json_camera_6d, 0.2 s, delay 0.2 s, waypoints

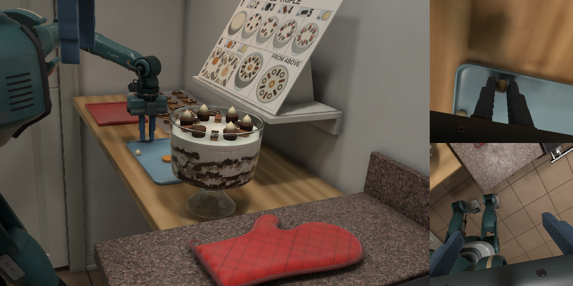R -177 -127 574, -7 93 35, 10 36 -93, 110. L -206 -22 1330, -6 94 35, 90 -10 43, 17. Camera 487, 7 -94 -35
{"right": {"position": [-0.177, -0.127, 0.574], "rotation": [0.992, 0.028, 0.120, 0.102, 0.360, -0.927], "gripper": 0.110}, "left": {"position": [-0.206, -0.022, 1.330], "rotation": [-0.436, -0.338, 0.834, 0.898, -0.097, 0.430], "gripper": 0.017}}

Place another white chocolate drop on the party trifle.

{"right": {"position": [-0.177, -0.128, 0.574], "rotation": [0.992, 0.027, 0.121, 0.104, 0.354, -0.930], "gripper": 0.110}, "left": {"position": [-0.191, -0.067, 1.280], "rotation": [-0.436, -0.338, 0.834, 0.898, -0.097, 0.430], "gripper": 0.015}}
